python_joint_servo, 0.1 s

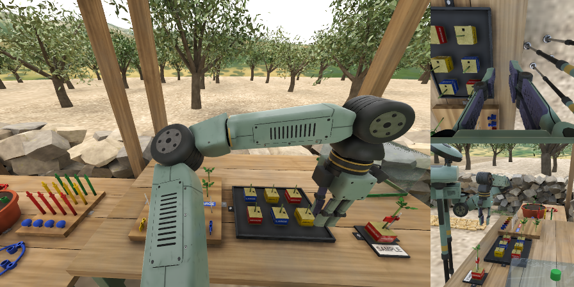R joints 4 117 66 109 56 102 -10, 371 -364 156, 0 0 -100, -92 39 0, 23. Torso joints 605. Base. Camera 242 -32 476, 83 -32 -46, -35 -94 0
arm.servo_j([0.078, 2.041, 1.144, 1.908, 0.978, 1.772, -0.180])
arm.gripper.move(0.023)
torso.move(0.605)
base.move(0.000, 0.000, 0.000)

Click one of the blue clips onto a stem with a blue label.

arm.servo_j([0.043, 2.041, 1.140, 1.931, 0.972, 1.762, -0.219])
